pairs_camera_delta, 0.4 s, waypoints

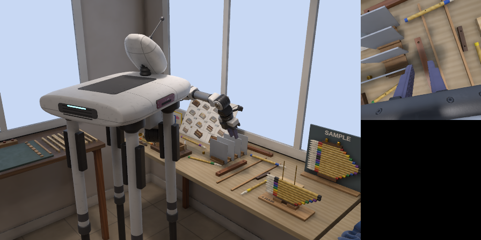R 289 83 1809, 35 78 53, 57 26 -77, 26. Base. Camera 1665, -1 -94 -33

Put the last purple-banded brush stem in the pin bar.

position x=-48 y=-23 z=+95 rotation rx=+1.4 ry=-30.6 rz=-11.9
